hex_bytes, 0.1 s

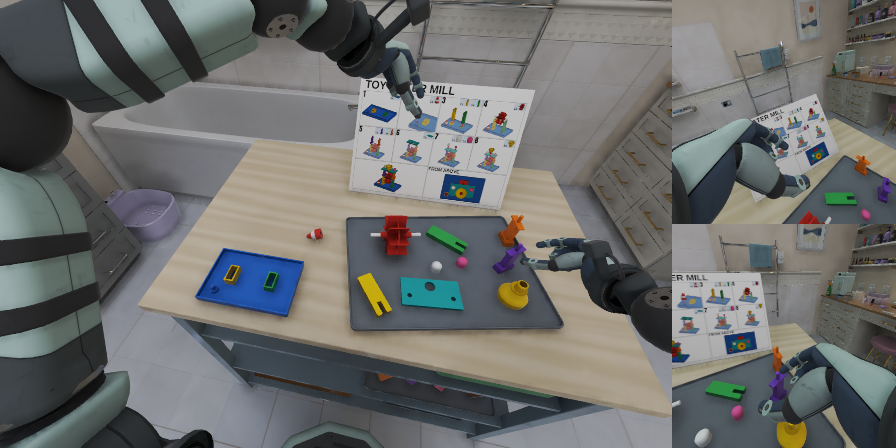R 350 398 287, -47 67 57, 78 1 62, 27, tips 12 12 104, 13 67 106, 6 36 62, -9 34 55. L 124 191 423, 61 79 -10, -26 8 -96, 27, tips 13 -12 105, 13 -66 105, 6 -37 62, -9 -34 55. Base. Head 12 48. Camera 549, 0 75 67, 100 0 0

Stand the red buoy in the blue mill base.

8047FA7FF800800800A9E8008008008008008008008008008008008007FB8027FB800800800AAF8008008008008008008008008008008008007FF949803800800
